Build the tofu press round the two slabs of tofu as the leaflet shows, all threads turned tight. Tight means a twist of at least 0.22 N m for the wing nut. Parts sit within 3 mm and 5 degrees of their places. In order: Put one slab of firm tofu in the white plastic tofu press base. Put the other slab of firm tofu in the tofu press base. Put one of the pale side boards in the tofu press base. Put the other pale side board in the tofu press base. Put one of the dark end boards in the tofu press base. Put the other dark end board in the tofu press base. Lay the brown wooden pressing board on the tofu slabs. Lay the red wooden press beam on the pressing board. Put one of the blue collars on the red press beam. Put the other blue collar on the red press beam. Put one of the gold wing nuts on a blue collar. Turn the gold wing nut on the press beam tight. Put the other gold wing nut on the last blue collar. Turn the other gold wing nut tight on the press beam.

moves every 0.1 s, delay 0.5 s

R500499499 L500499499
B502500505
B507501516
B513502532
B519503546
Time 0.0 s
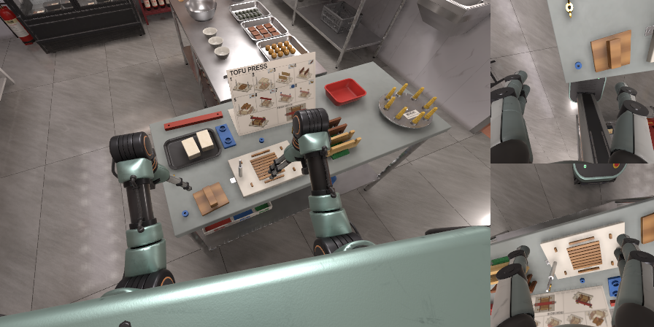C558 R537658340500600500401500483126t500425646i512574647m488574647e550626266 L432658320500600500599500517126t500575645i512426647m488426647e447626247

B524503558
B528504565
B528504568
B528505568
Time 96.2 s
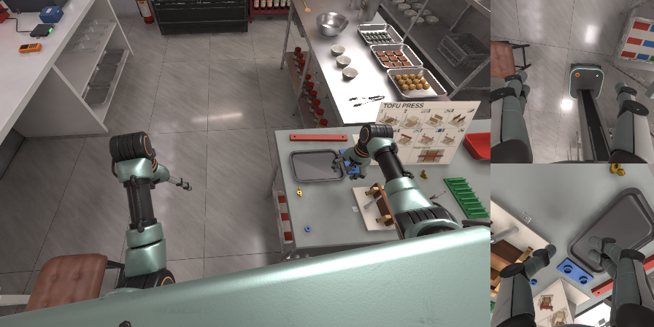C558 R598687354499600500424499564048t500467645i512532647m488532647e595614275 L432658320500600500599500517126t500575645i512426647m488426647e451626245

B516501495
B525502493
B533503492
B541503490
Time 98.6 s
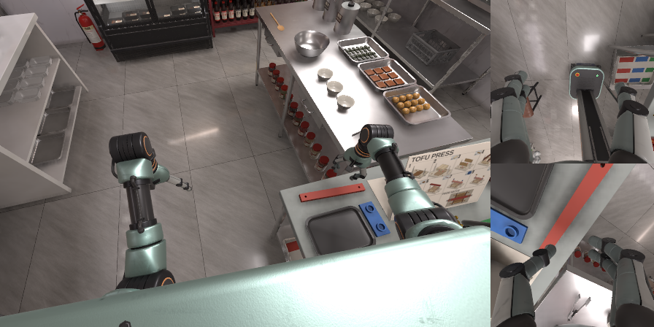C558 R597687354499600500424499564048t500467645i512532647m488532647e592614274 L432658319500600500599500517126t500575645i512426647m488426647e448626244

hold
hold
hold
hold
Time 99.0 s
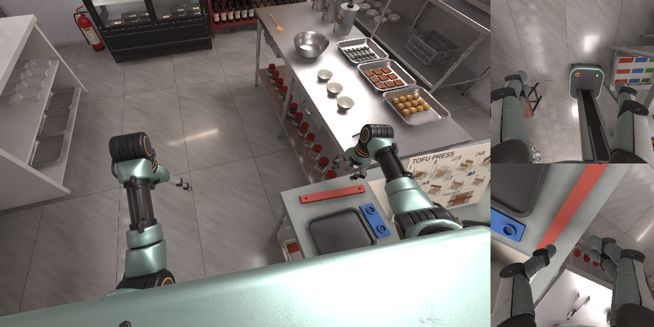C558 R597687354499600500424499564048t500467645i512532647m488532647e591614276 L432657320500600500599500517126t500575645i512426647m488426647e447626247

hold
hold
R498502497500504500500t500497500i500503500m500503500
R497507495500510500500
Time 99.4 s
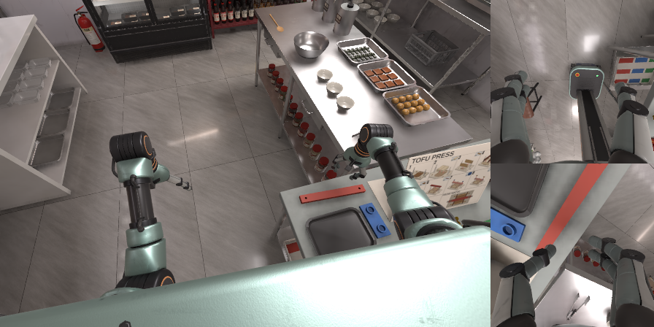C558 R597687354499600500424499564048t500467645i512532647m488532647e591613276 L432658320500600500599500517126t500575645i512426647m488426647e447626247

R496515490500517500500
R495520487500524499500
R494525483500529499500
R494526483500530499500
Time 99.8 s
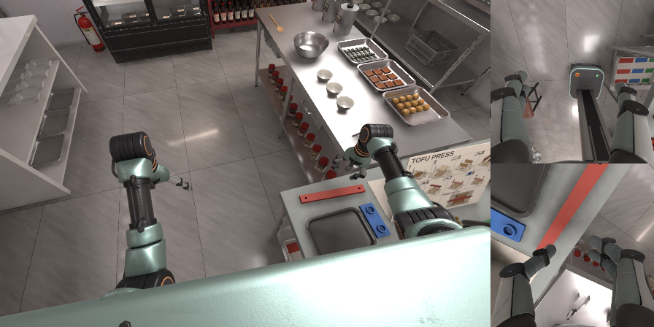C558 R597687354499600500424499565048t500467645i512532647m488532647e591614276 L432657320500600500599500517126t500575645i512426647m488426647e447626247

R495525485500526500500
R496519490500519500500
R497513494500511500500
R498507497500504500500
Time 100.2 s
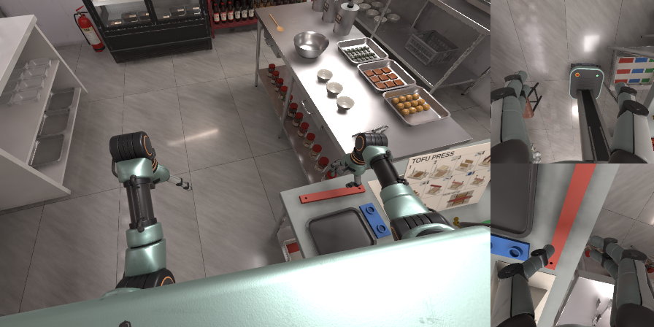C558 R595695350499600500447500584053t500464645i512534647m488535647e589615273 L432658320500600500599500517126t500575645i512426647m488426647e447626247

hold
hold
hold
hold
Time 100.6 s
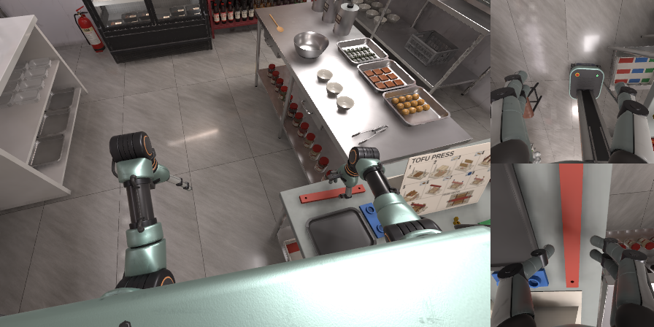C558 R593705345500600500479500598053t500464645i512534647m488535647e586618271 L432658320500600500599500517126t500575645i512426647m488426647e447626247

hold
R500499499
hold
hold
R500498499
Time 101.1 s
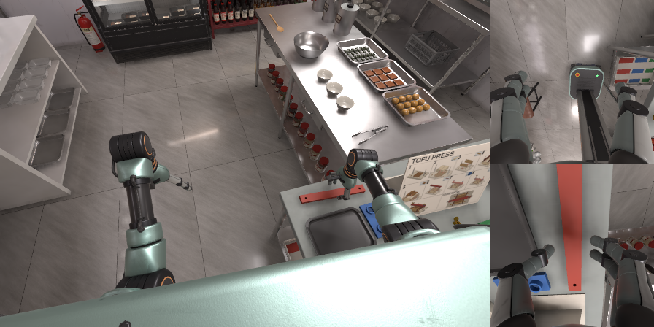C558 R593707345500600500480500598053t500464645i512534647m488535647e586618271 L432657320500600500599500517126t500575645i512426647m488426647e447626247

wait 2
R499504499t500504500i500496500m500496500
R499509499500501499500t500503500i500497500m500497500
R499515500t500510499i500492499m500492499
R499520500t500502500i500498500m500498500
R499517499501500500500t500509499i500492499m500492499
R500512499t500498501i500501501m500501501
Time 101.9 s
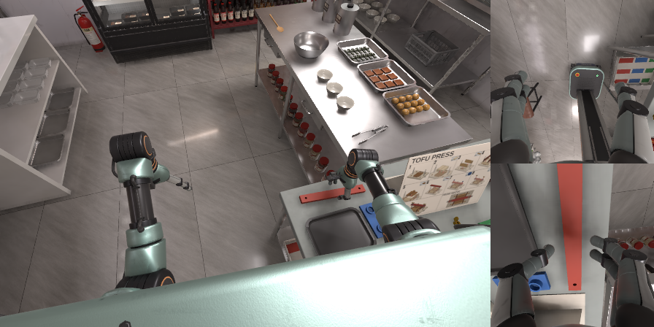C558 R594707345500600500480500598053t500464645i512534647m488535647e586618271 L432658320500600500599500517126t500575645i512426647m488426647e447626247

Ri500501500
R499500498
hold
Ri500501500
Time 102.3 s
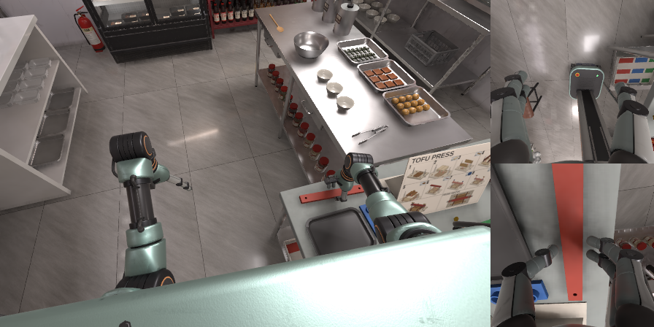C558 R593715345500600499481501598041t500471645i512529646m488529646e582618275 L432658320500600500599500517126t500575645i512426647m488426647e447626247

Rt500505500i500496500m500495500
Rm500494500
Rt500505500i500495500
Rt500505500i500495500m500494500
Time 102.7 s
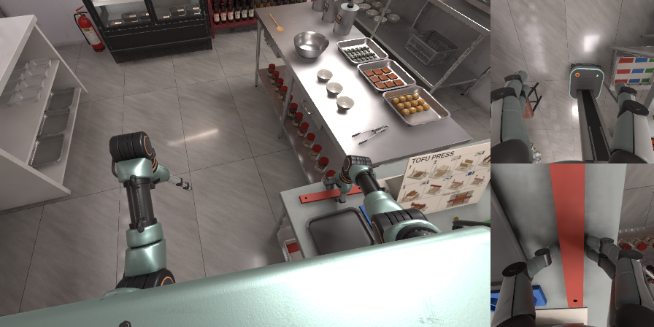C558 R594717345500600500481500598043t500469646i512529646m488530647e581618277 L432657320500600500599500517126t500575645i512426647m488426647e447626247

Rt500505500i500495500m500494500
Rt500503500i500495500m500499499
Rt500506498i500497499m500495498
Rt500516494i500489497m500487496
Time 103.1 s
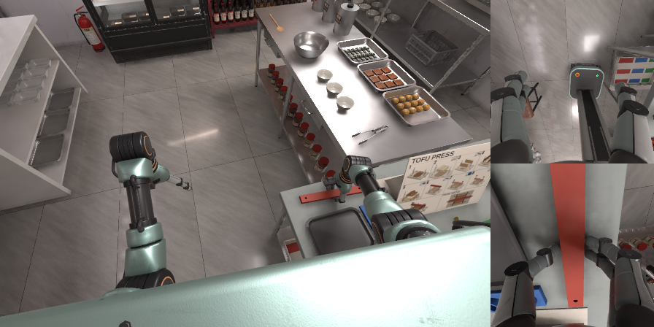C558 R594717345500600500481500598036t500473646i512526646m488526647e581618277 L432658320500600500599500517126t500575645i512426647m488426647e447626247

Rt500525489i500482493m500480493
Rt500526488i500480493m500478492
Rt500526489i500480493m500478492
R499495500
R499490501500501500500
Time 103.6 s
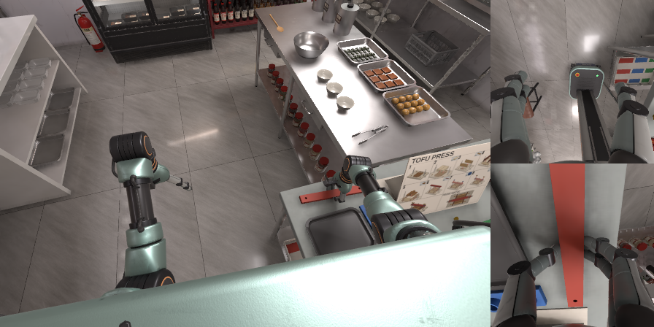C558 R594717345500600500481500598030t500477646i512523647m488523647e581618277 L432658320500600500599500517126t500575645i512426647m488426647e447626247

R500481503500503500500
R499470506500505500500
R499459511500508500500
R499453514500510500500
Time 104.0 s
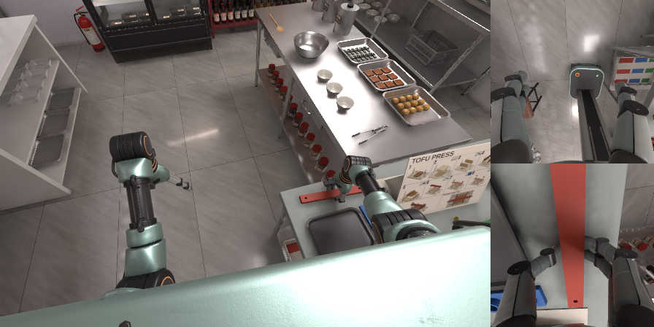C558 R593717345500600500481500598028t500478645i512523646m488523647e581618277 L432658320500600500599500517126t500575645i512426647m488426647e447626247

R499454515500510500500
R498460513500509500500
R499470510500507500500
R499479506500504500500
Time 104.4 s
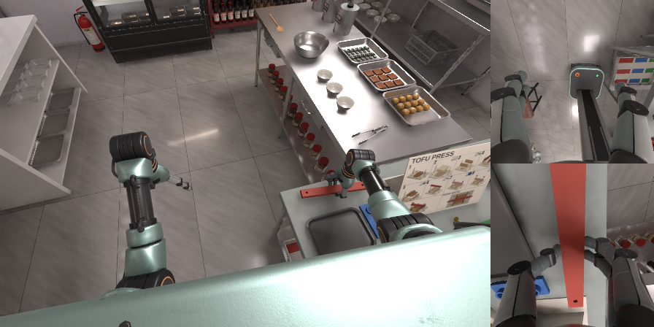C558 R593707347500600500487500599028t500478645i512523646m488523647e583618274 L432658320500600500599500517126t500575645i512426647m488426647e447626247

R499490501500502500500
hold
hold
R499498499
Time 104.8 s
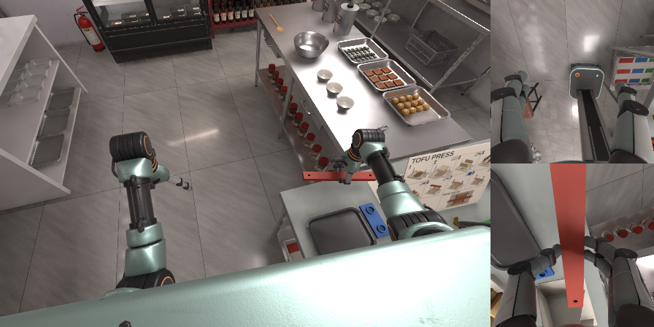C558 R593689354500600500501500600028t500478645i512523646m488523647e588616275 L432658320500600500599500517126t500575645i512426647m488426647e447626247

hold
hold
B498500501
B491499503
B481499505
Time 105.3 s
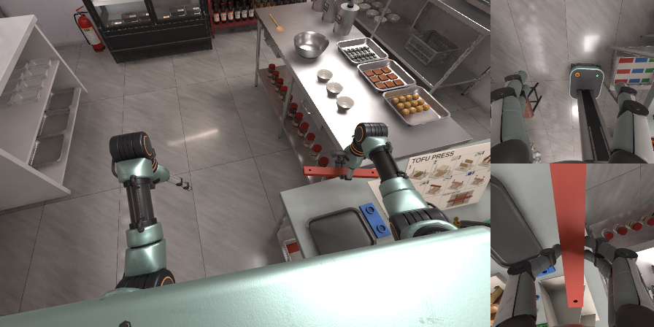C558 R593686355500600500504500600028t500478645i512523646m488523647e589615276 L432657320500600500599500517126t500575645i512426647m488426647e447626247

B471498508
Ri500479492 B462497511
B453496514
B447496515
B440495517
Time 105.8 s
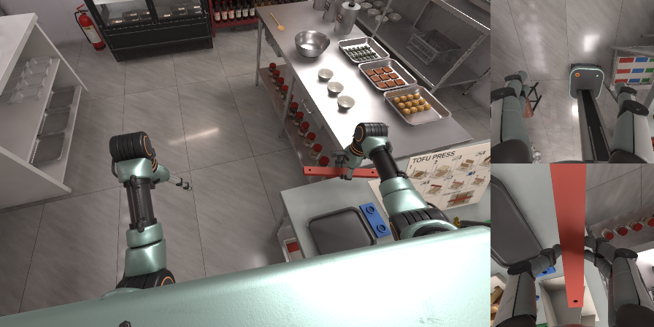C558 R593686354500600500504500600028t500478645i512523646m488523647e589615275 L432658319500600499599500517126t500575645i512426647m488426647e447626246

B437494519
B434494520
B432494520
B433495519
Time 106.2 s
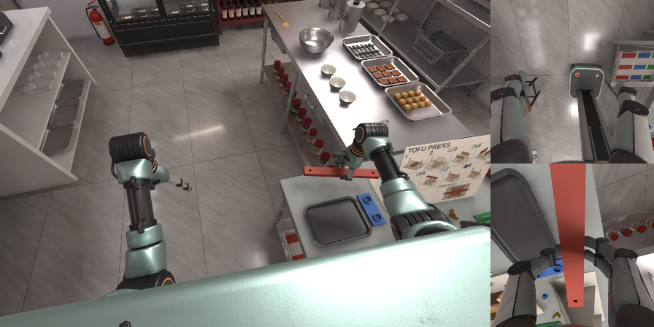C558 R593686354500600500504500600028t500478645i512523646m488523647e590615275 L432657319500600500599500517126t500575645i512426647m488426647e447626246

B434495519
B440495518
B443495517
B449496515
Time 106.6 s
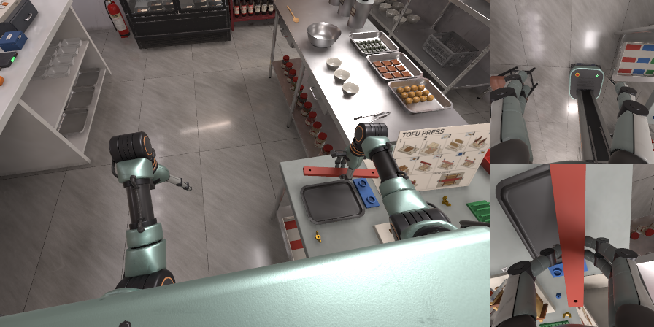C558 R593686354500600500504500600028t500478645i512523646m488523647e589615278 L432658320500600500599500517126t500575645i512426647m488426647e447626250

B457496512
B465497510
B475498507
B484499505
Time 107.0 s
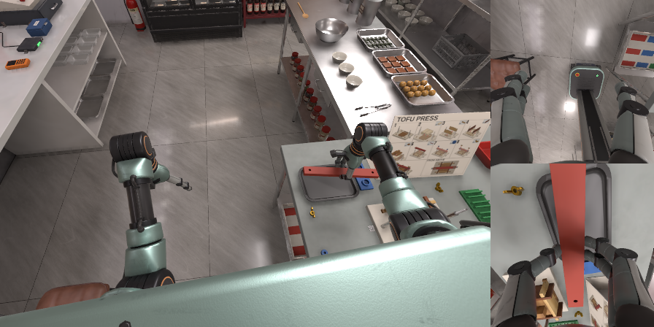C558 R593686355500600500504500600028t500478645i512523646m488523647e589615279 L432657321500600500599500517126t500575645i512426647m488426647e446626251

B493499502
B494495503
B487487506
B476477510
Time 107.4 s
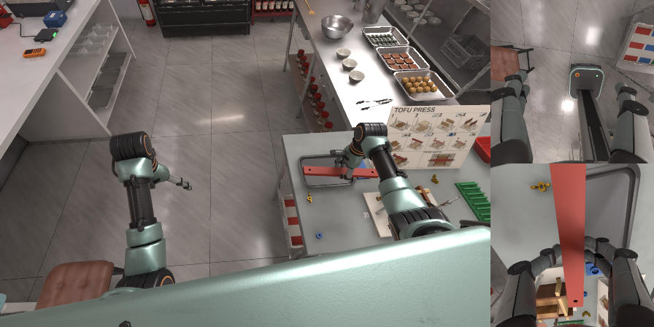C558 R593686356500600500504500600028t500478645i512523646m488523647e588615279 L431657321500600500599500517126t500575645i512426647m488426647e446626250

B467469512
B460463515
B457459517
B455458518
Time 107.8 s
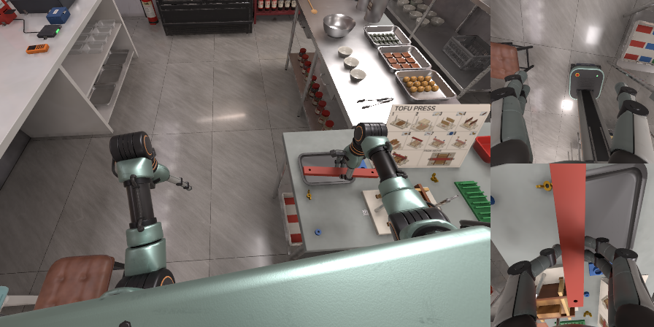C558 R594686354501600500504500600028t500478645i512523646m488523647e591615274 L432658320500600499599500517126t500575645i512426647m488426647e449625245

B458460517
B461463516
B468468513
B475476510
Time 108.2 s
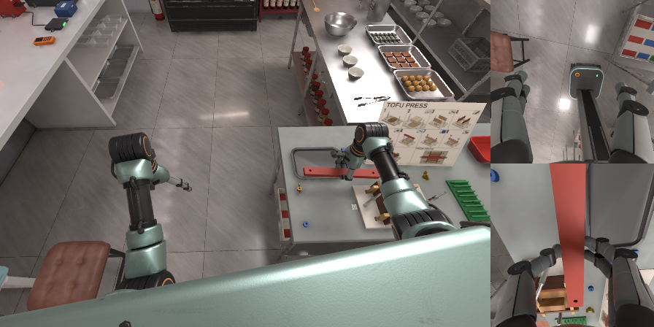C558 R593686354500600500504500600028t500478645i512523646m488523647e590615276 L432657320500600500599500517126t500575645i512426647m488426647e447626247

B484486506
B494495503
hold
hold
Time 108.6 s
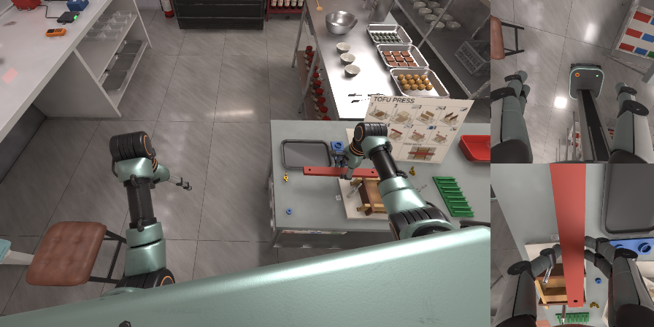C558 R592686355500600500504500600028t500478645i512523646m488523647e588615276 L431657321500600500599500517126t500575645i512426647m488426647e446626247

hold
hold
hold
hold
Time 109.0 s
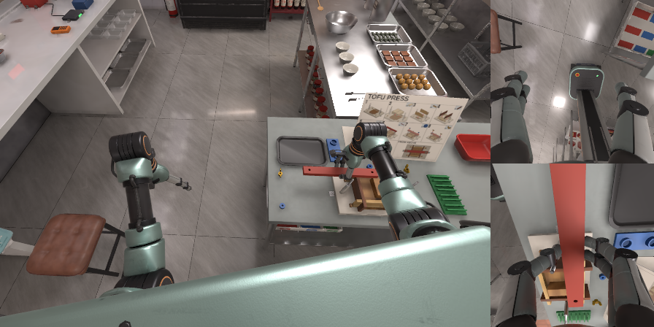C558 R592686356500600501504499600028t500478645i512523646m488523647e587615278 L430657321499600500599501517126t500575645i512426647m488426647e445626248

hold
hold
R498497500 L498500500
R499493499
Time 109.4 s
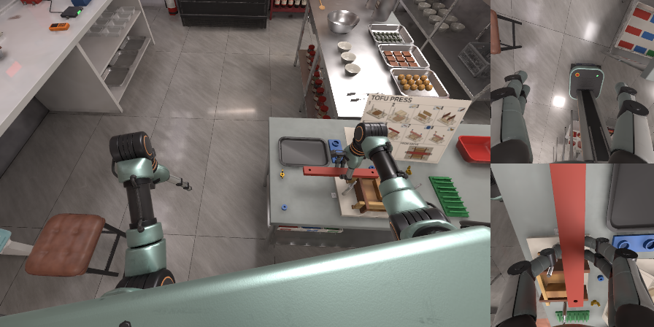C558 R593686354500600500504500600028t500478645i512523646m488523647e590615275 L432658320500600500599500517126t500575645i512426647m488426647e447626246

R502488497
R508483495
R516481494
R527484491
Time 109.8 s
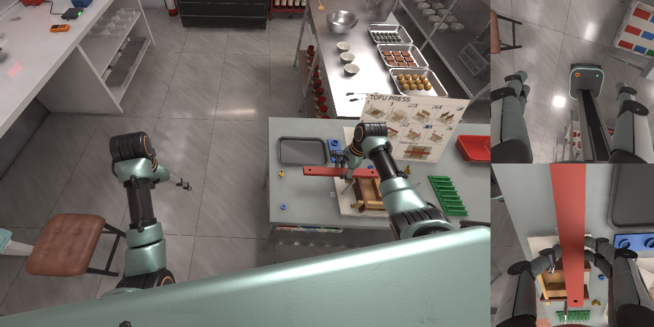C558 R593686355500600500504500600028t500478645i512523646m488523647e589615276 L432658320500600500599500517126t500575645i512426647m488426647e447626247

R537488489
R544493487
R548497485
R549499484
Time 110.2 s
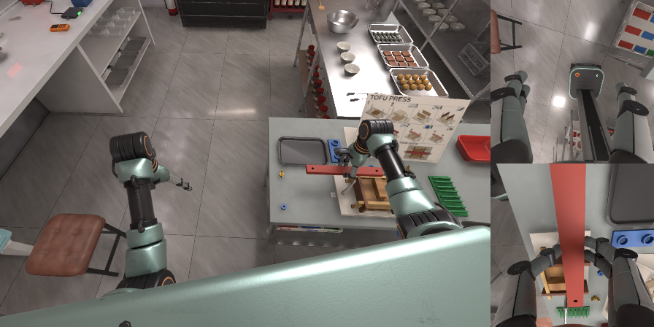C558 R595681354500600500504500600028t500478645i512523646m488523647e592614274 L432657320500600500599500517126t500575645i512426647m488426647e447626246

R546499486
R537500488
R528501491 L498500499
R516502494
